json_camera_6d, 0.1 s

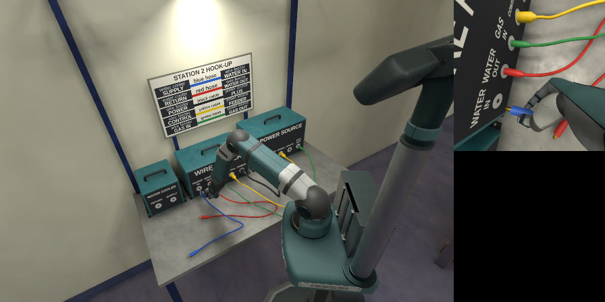R -135 258 1428, -79 30 54, 61 47 64, 5, tips 18 32 124, 16 60 126, 6 45 63. Base. Camera 1977, -10 -80 -59
{"arm": {"position": [-0.135, 0.258, 1.428], "rotation": [0.058, -0.831, 0.553, 0.615, 0.466, 0.636], "gripper": 0.005, "thumb": [0.018, 0.032, 0.124], "index": [0.016, 0.060, 0.126], "middle": [0.006, 0.045, 0.063]}, "base": [0.000, 0.000, 0.000]}

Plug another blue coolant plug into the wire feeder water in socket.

{"arm": {"position": [-0.140, 0.258, 1.447], "rotation": [0.148, -0.798, 0.584, 0.624, 0.534, 0.571], "gripper": 0.000, "thumb": [0.020, 0.050, 0.118], "index": [0.019, 0.042, 0.119], "middle": [0.006, 0.045, 0.063]}, "base": [0.000, 0.000, 0.000]}
